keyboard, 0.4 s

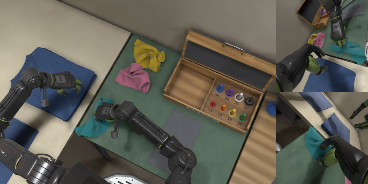R -210 1496 421, -1 100 1, -96 -1 29, 36, tips 15 21 124, 24 72 125, 6 72 125, -9 40 66, -22 39 59. L -347 1367 513, -1 100 0, -95 -1 -32, 35, tips 15 -22 125, 24 -71 125, 7 -72 125, -10 -40 66, -22 -39 60. Base. Camera 2371, -4 94 35, 100 4 0

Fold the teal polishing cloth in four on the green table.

R> a6 f1 w3
